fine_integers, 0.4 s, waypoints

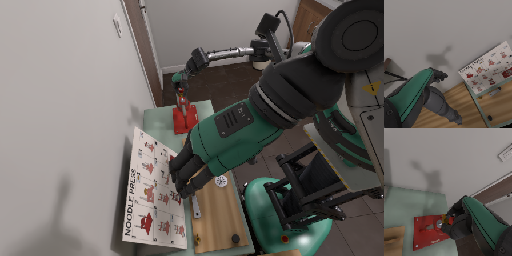R 532 -424 258, 0 -1 -100, 79 -61 1, 5, tips 15 32 124, 16 60 125, 7 45 64, -10 42 58, -22 42 52. L 512 155 562, 0 0 -100, -100 0 0, 96, tips 15 12 123, 21 -106 124, 4 -106 125, -13 -107 122, -28 -104 102. Base. Camera 553 306 837, -4 -66 -75, -98 17 -9
53233,-42398,25780,28068,13864,-43,510,1520,3231,12379,1560,5998,12508,684,4484,6416,-997,4187,5786,-2158,4155,5209,51163,15486,56187,-22196,22193,27,9600,1509,1201,12308,2108,-10566,12423,400,-10619,12530,-1252,-10690,12154,-2812,-10437,10222,0,0,0

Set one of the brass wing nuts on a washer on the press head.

53323,-42383,24782,27951,13807,-79,0,1571,3886,12206,1633,5412,12286,681,4482,6402,-1005,4201,5779,-2101,4118,5226,51158,15482,56186,-22195,22192,27,9600,1509,1201,12308,2108,-10566,12423,400,-10620,12530,-1252,-10690,12154,-2812,-10437,10222,-3,3,2
